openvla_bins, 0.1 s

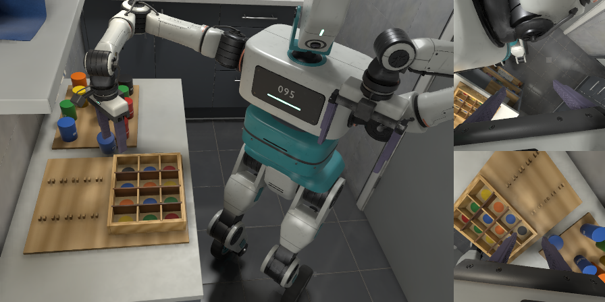R -326 -29 1121, -7 71 70, -72 -52 46, 68. L 280 2 883, -10 72 68, 80 46 -38, 128. Base. Camera 911, 9 -72 -68

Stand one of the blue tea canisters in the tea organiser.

125 124 133 132 116 114 135 128 128 128 128 128 128 255 128 128 128
